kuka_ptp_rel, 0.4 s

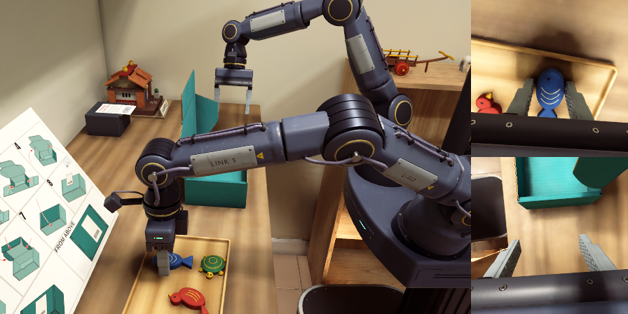R joints -24 36 -54 80 32 78 -118, 511 -266 966, 3 38 -93, 100 -7 0, 80. L joints 2 60 2 46 -23 75 4, 654 241 848, -1 0 -100, -2 -100 0, 43. Torso joints 449. Base. Camera 567 791 1393, -6 -87 -49, -100 4 5

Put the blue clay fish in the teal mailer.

L: PTP_REL {A1 -0.04, A2 0.10, A3 -0.01, A4 -0.22, A5 0.02, A6 0.19, A7 0.00}
L: GRIP(38.5)
